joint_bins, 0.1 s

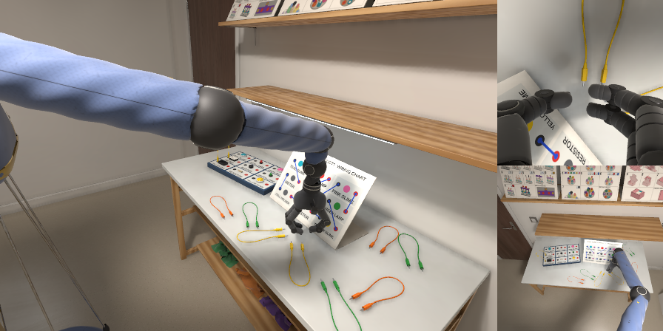R joints 75 34 -95 48 -71 -1 -36, 942 -449 62, -1 0 -100, -77 64 1, 21, tips 0 -23 158, 15 21 160, -15 21 160. Torso joints 892. Base. Camera 319 -964 691, 52 74 -42, 82 -57 1

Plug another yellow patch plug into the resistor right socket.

126 130 128 132 131 126 129 35 128 128 128 128 128 128 128 128 128 128 128 128 128
